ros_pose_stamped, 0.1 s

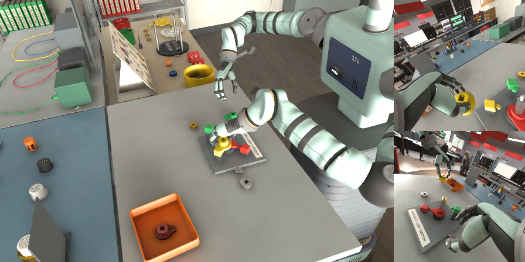R 421 -166 147, -16 35 -92, 90 43 0, 42, tips 13 12 104, 20 67 105, 5 67 105. L 526 66 160, -2 -39 -92, -100 6 0, 22, tips 13 -23 104, 20 -56 105, 5 -58 105. Base. Camera 736 682 754, -16 -74 -65, -96 27 -7
right_pose: {position: {x: 0.4211, y: -0.1658, z: 0.1472}, orientation: {x: -0.525, y: -0.829, z: -0.105, w: 0.165}}
right_gripper: {position: 0.0420}
right_thumb: {thumb_x: 0.0130, thumb_y: 0.0122, thumb_z: 0.1039}
right_index: {index_x: 0.0199, index_y: 0.0665, index_z: 0.1049}
right_middle: {middle_x: 0.0053, middle_y: 0.0670, middle_z: 0.1052}
left_pose: {position: {x: 0.5262, y: 0.0663, z: 0.1604}, orientation: {x: 0.673, y: -0.712, z: 0.137, w: 0.144}}
left_gripper: {position: 0.0220}
left_thumb: {thumb_x: 0.0133, thumb_y: -0.0227, thumb_z: 0.1041}
left_index: {index_x: 0.0199, index_y: -0.0561, index_z: 0.1051}
left_middle: {middle_x: 0.0053, middle_y: -0.0584, middle_z: 0.1049}
base: {forward: 0.0000, left: 0.0000, turn_left: 0.000}

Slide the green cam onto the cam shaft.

right_pose: {position: {x: 0.4003, y: -0.2134, z: 0.1197}, orientation: {x: -0.551, y: -0.810, z: -0.110, w: 0.166}}
right_gripper: {position: 0.0419}
right_thumb: {thumb_x: 0.0131, thumb_y: 0.0129, thumb_z: 0.1039}
right_index: {index_x: 0.0199, index_y: 0.0664, index_z: 0.1049}
right_middle: {middle_x: 0.0053, middle_y: 0.0676, middle_z: 0.1053}
left_pose: {position: {x: 0.5027, y: 0.0141, z: 0.1620}, orientation: {x: 0.675, y: -0.711, z: 0.137, w: 0.144}}
left_gripper: {position: 0.0070}
left_thumb: {thumb_x: 0.0145, thumb_y: -0.0442, thumb_z: 0.0966}
left_index: {index_x: 0.0181, index_y: -0.0452, index_z: 0.1021}
left_middle: {middle_x: 0.0049, middle_y: -0.0474, middle_z: 0.1009}
base: {forward: -0.0001, left: 0.0000, turn_left: 0.000}
